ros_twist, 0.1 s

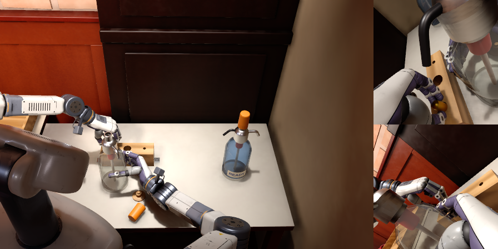R 513 187 871, -34 94 0, 94 34 0, 89, tips 15 -8 124, 21 97 127, 4 95 126, -12 96 123, -28 104 102. L 591 273 852, 0 0 -100, -61 79 0, 17, tips 15 -30 124, 24 -62 125, 6 -62 125, -10 -41 66, -22 -39 60. Base. Camera -170 -382 1884, 66 30 -69, 44 -90 4

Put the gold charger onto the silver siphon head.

right_twist: {linear: {x: 0.000, y: 0.000, z: 0.000}, angular: {x: 0.00, y: 0.00, z: 0.00}}
right_gripper: {position: 0.074}
right_thumb: {thumb_x: 0.000, thumb_y: 0.000, thumb_z: 0.000}
right_index: {index_x: 0.000, index_y: 0.000, index_z: 0.000}
right_middle: {middle_x: 0.000, middle_y: 0.000, middle_z: 0.000}
right_ring: {ring_x: 0.000, ring_y: 0.000, ring_z: 0.000}
right_little: {little_x: 0.000, little_y: 0.000, little_z: 0.000}
left_twist: {linear: {x: 0.000, y: 0.000, z: 0.000}, angular: {x: 0.00, y: 0.00, z: 0.00}}
left_gripper: {position: 0.009}
left_thumb: {thumb_x: 0.000, thumb_y: -0.013, thumb_z: 0.000}
left_index: {index_x: 0.000, index_y: 0.015, index_z: 0.000}
left_middle: {middle_x: 0.000, middle_y: 0.015, middle_z: 0.000}
left_ring: {ring_x: 0.000, ring_y: 0.000, ring_z: 0.000}
left_little: {little_x: 0.000, little_y: 0.000, little_z: 0.000}
cmd_vel: {linear: {x: 0.000, y: 0.000}, angular: {z: 0.00}}
